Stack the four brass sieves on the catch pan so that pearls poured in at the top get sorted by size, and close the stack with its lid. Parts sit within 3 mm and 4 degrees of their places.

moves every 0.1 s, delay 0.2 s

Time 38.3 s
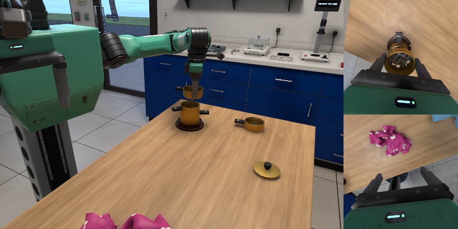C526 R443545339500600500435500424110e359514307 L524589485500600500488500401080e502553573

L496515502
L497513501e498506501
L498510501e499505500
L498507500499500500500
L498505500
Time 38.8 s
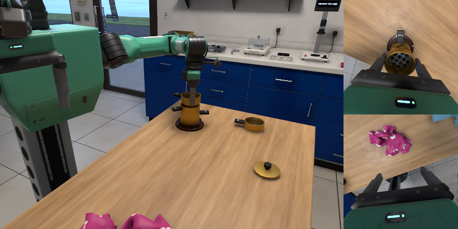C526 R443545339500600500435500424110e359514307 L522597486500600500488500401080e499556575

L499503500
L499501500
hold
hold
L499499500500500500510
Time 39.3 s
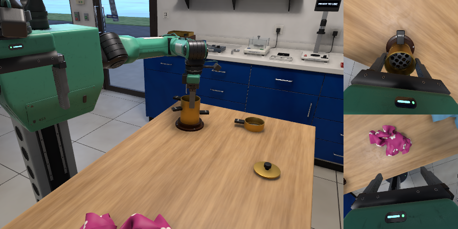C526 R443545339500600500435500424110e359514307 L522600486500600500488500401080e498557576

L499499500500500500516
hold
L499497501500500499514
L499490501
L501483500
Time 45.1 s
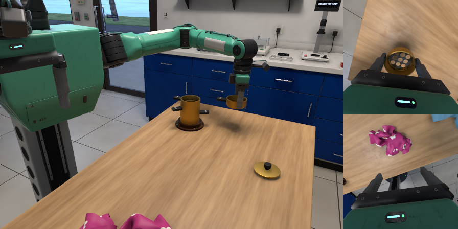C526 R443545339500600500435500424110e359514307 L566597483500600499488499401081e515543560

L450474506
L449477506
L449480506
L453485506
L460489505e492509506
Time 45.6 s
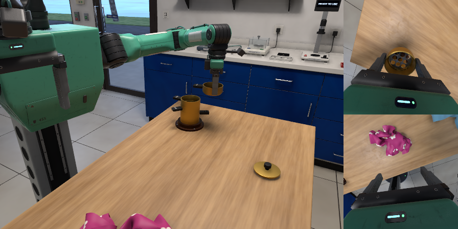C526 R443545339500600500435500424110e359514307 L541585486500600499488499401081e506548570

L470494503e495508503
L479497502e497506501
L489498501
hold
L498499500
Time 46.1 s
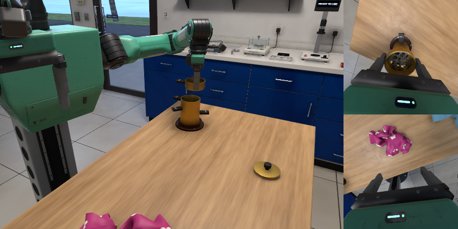C526 R443545339500600500435500424110e359514307 L525581488500600499488499401081e501553574

hold
L498498500
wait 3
L496503499501500500500
L492508498
L491513498501500500500
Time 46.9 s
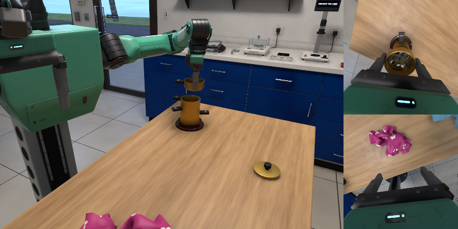C526 R443545339500600500435500424110e359514307 L525582488500600499488499401081e501553574

L492516498
L494516498
L496514499
L498511500
L499507501
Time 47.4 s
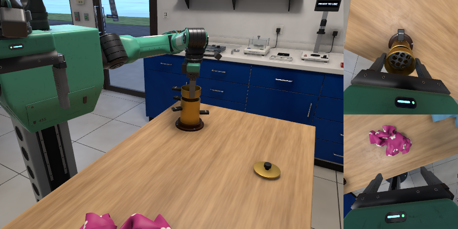C526 R443545339500600500435500424110e359514307 L522590486500600501488501401081e500554574

L498505500
L498503500
hold
L499499500
hold
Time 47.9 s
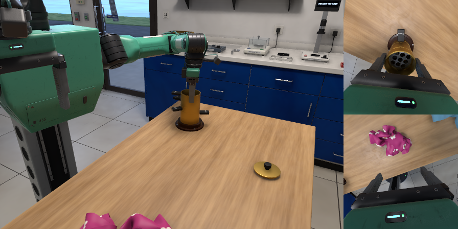C526 R443545339500600500435500424110e359514307 L522594486500600500488500401081e499554575

hold
L499500500500500500510
L499499500500500500508
hold
hold
L499499500500500500508
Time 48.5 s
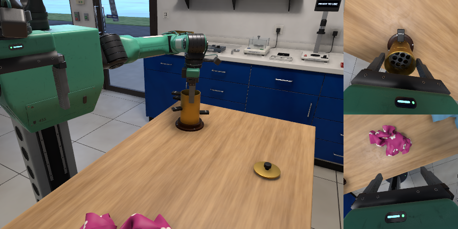C526 R443545339500600500435500424110e359514307 L522594486500600500488500401089e499554575

hold
hold
L498499501
L498494501500500499514
L499485500
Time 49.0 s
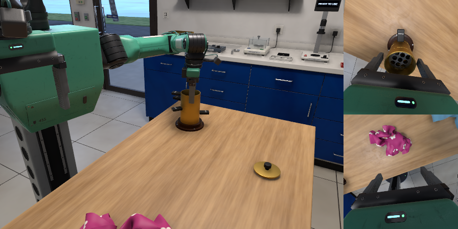C526 R443545339500600500435500424110e359514307 L522594486499600500488500401097e499554575

L503477494
L511475484
L520480472501499501470
L528490461e535467465
L532499455500500500500e535463459
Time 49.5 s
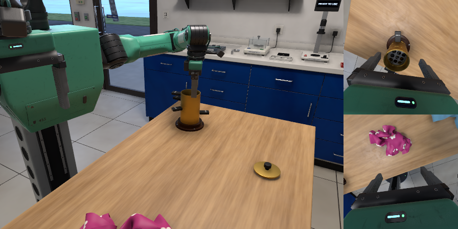C526 R443545339500600500435500424110e359514307 L526584480500600501488501401104e507548569

L533503454e532467457
L533507454
L533511454
L533514455
L533516455e522486451
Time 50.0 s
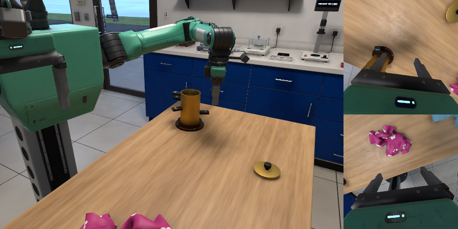C526 R443545339500600500435500424110e359514307 L542586459499600501488501401080e521535552

L532517456e520489449
L532518456e518495449
L531521457e516500449
L531524458499500500500e514505448
L531526459e512509447
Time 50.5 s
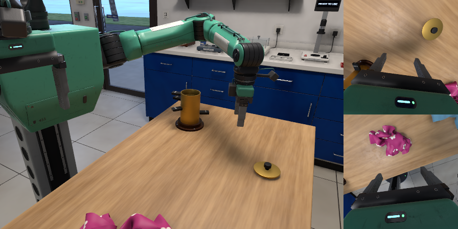C526 R443545339500600500435500424110e359514307 L560595436500600501488501401080e532529526

L530529460e509512448
L527529464
L523527470
L518523478
L512517486
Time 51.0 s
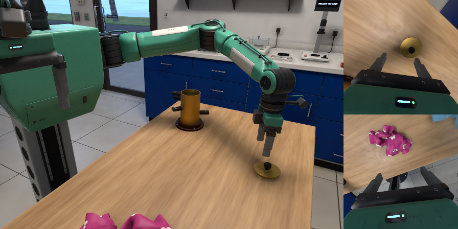C526 R443545339500600500435500424110e359514307 L576609416499600501488501401080e538533500

L506510493
hold
hold
hold
hold
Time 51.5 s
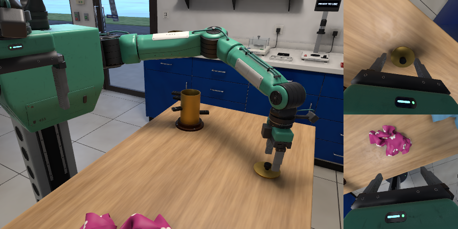C526 R443545339500600500435500424110e359514307 L580616410499600501488501401080e538538490

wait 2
L499499500500500500462
L499501499
L498503498
L497504498499500499500
L497504498499500499492
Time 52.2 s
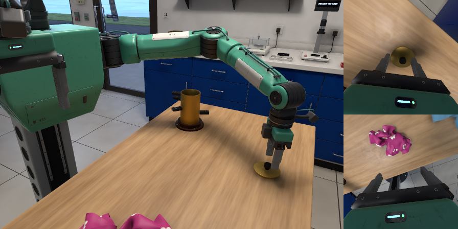C526 R443545339500600500435500424110e359514307 L580616410500600501488501401051e538539490

L498504498
L498504498
L498504498
L498505499500500500494
L498505500
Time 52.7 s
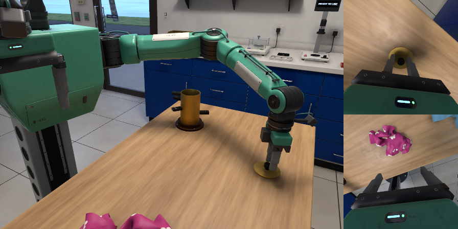C526 R443545339500600500435500424110e359514307 L580619408500600500488500401034e538540489

L499505501
L499504501
L499503500
L499501500500500500472
hold
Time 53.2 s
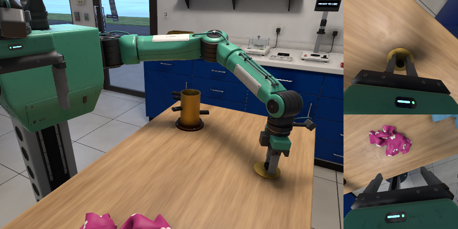C526 R443545339500600500435500424110e359514307 L579622408500600500488500401028e539541488

L499501501
L499499500
hold
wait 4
L499490502
L497481505
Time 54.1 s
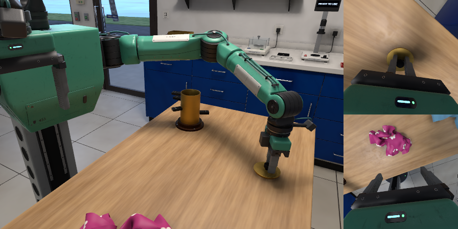C526 R443545339500600500435500424110e359514307 L579622408500600500488500401021e539542488

L490473514
L482470524
L477468533e497482540
L473467537e495482543
L471468540e493486545
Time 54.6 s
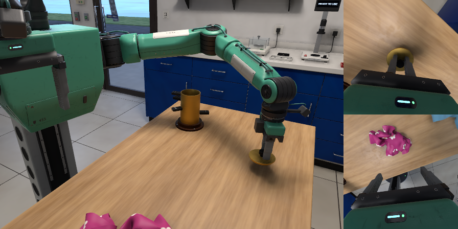C526 R443545339500600500435500424110e359514307 L574611414501600500488500401021e538537497

L470469541e491490546
L470471542e489493546
L470472542e487496545
L469473542e485500545
L469473543e484504542
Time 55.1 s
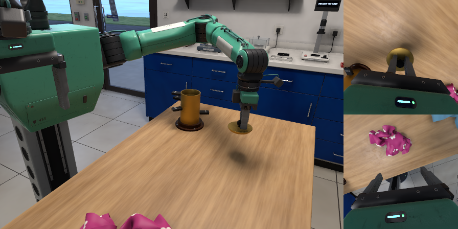C526 R443545339500600500435500424110e359514307 L560596435501600499488500401021e534530522

L469474543e482505542
L469475543
L468477544501500500500
L468478544
L467481545
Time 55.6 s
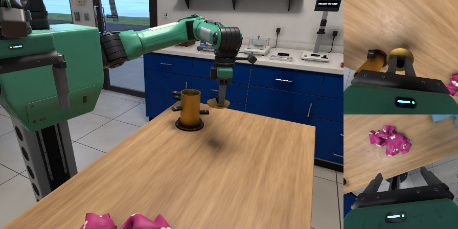C526 R443545339500600500435500424110e359514307 L544584457500600499488499401021e524532546

L468483544
L471487540
L475491534
L481495525
L487497517
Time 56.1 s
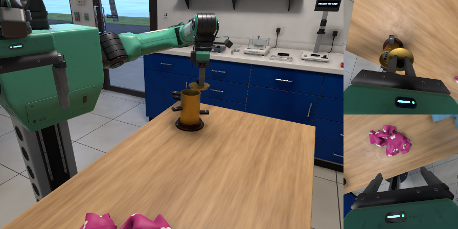C526 R443545339500600500435500424110e359514307 L528576478501600499488500401021e511543565

L493498508
hold
hold
hold
hold
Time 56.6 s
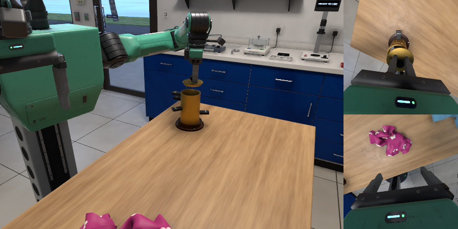C526 R443545339500600500435500424110e359514307 L524575484500600500488500401021e505549571

L497503503
L495508505
L495513506
L495515506
L496515504
L497512502e496507503
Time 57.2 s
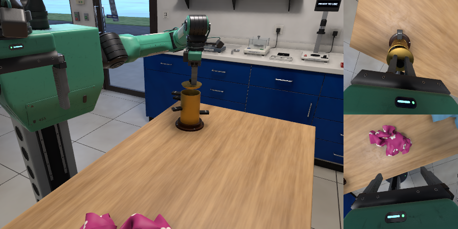C526 R443545339500600500435500424110e359514307 L523579486500600500488500401021e503550572

L498509500
L499507499
L499506500
L499504501
hold
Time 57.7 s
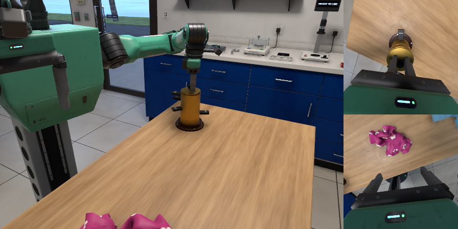C526 R443545339500600500435500424110e359514307 L522586486500600500488500401021e501553574

hold
L499500500500500500510
L499500500500500500508
hold
hold
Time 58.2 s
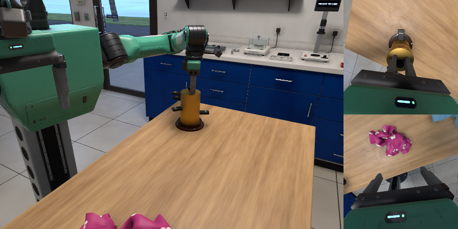C526 R443545339500600500435500424110e359514307 L522587487500600500488500401031e500554575

L499499500500500500508
hold
hold
hold
L498498500500500500540
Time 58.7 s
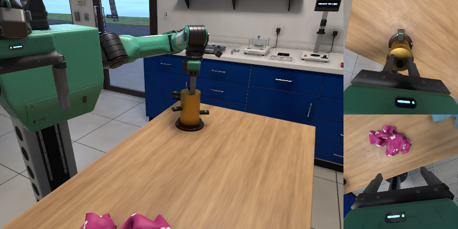C526 R443545339500600500435500424110e359514307 L522587487500600500488500401037e500554574

L498492500500500500540
L499485501500500499522
L499476503
L498470507
L498467515
